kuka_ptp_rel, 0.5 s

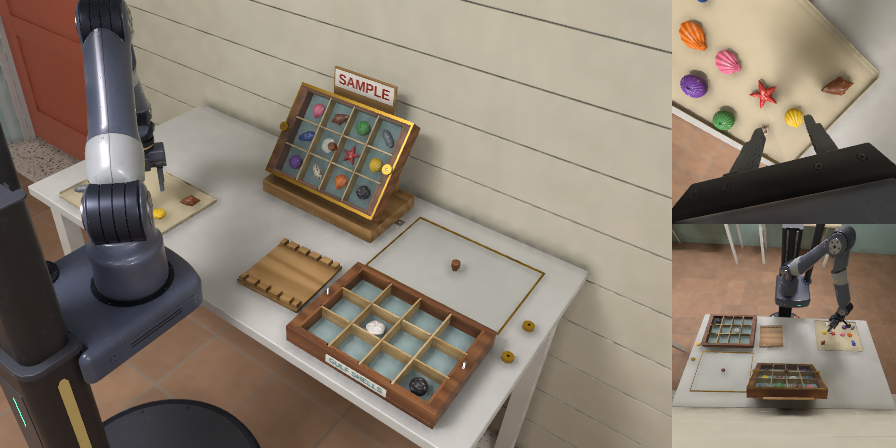R joints -48 49 93 0 38 -6, 354 328 886, 0 0 -100, 80 -59 0, 58. Torso joints 575. Base. Camera -460 -880 1840, 64 47 -61, 61 -79 3

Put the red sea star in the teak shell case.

PTP_REL {A1 -2.76, A2 4.29, A3 -5.19, A4 0.19, A5 0.68, A6 1.79}
